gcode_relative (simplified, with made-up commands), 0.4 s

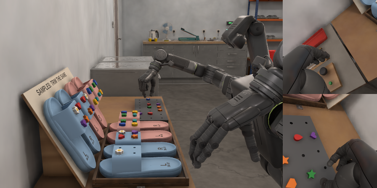R 467 -540 72, -1 1 -100, 77 64 0, 15, tips 15 25 125, 15 68 125, 6 44 74, -10 40 66, -22 39 59. L 358 418 186, 0 0 -100, -100 0 0, 96, tips 15 12 123, 21 -106 124, 4 -106 125, -13 -107 122, -28 -104 102. Base. Camera 530 908 432, -2 -97 -24, -100 2 0

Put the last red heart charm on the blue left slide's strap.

T1 G91 G1 X-5.6 Y-37.8 Z-44.3 A-0.3 B0.0 C0.5 S15.7
T2 G91 G1 X-0.1 Y-0.4 Z0.2
